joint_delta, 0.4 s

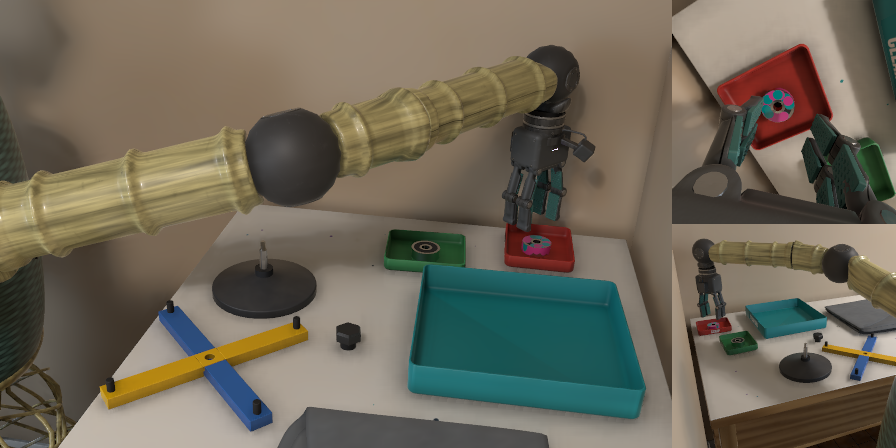R joints 106 15 73 48 109 91 -83, 995 -104 75, 0 0 -100, -91 -41 0, 57. Torso joints 429. Base. Camera 442 -1163 614, 18 88 -44, 98 -20 1

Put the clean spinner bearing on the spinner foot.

R550573492688519485765503 B500500500
